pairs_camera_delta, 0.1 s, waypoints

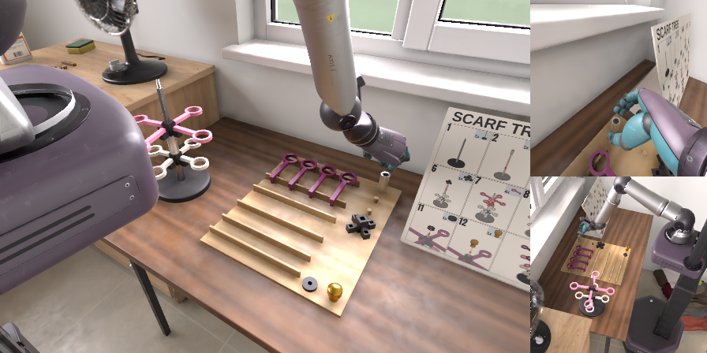R 279 -47 775, 12 37 92, 98 12 -18, 38, tips 15 20 124, 24 73 126, 7 73 125, -10 40 66, -21 39 60. Base. Camera 563, -3 -79 -61

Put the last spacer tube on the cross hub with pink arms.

position x=+24 y=+26 z=+22 rotation rx=+0.6 ry=+5.2 rz=+2.2 grip=+1 thumb thumb_x=+0 thumb_y=+0 thumb_z=+0 index index_x=+0 index_y=+1 index_z=+0 ring ring_x=+0 ring_y=+0 ring_z=+0 little little_x=-1 little_y=+1 little_z=-1 | base forward=+0 left=+0 turn_left=+0.0
